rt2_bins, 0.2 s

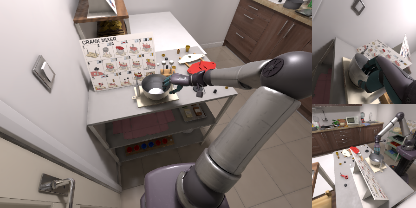R 533 18 89, 20 42 -89, 32 82 46, 24, tips 15 27 124, 20 66 125, 4 66 125, -12 67 121, -27 69 109. Base. Camera 17 144 633, 62 -7 -78, -11 -99 0

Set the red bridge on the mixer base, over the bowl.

0 128 127 148 127 129 126 191 128 128 128 128 128 128 128 128 128 128 128 128 128 128 128 128 128 128
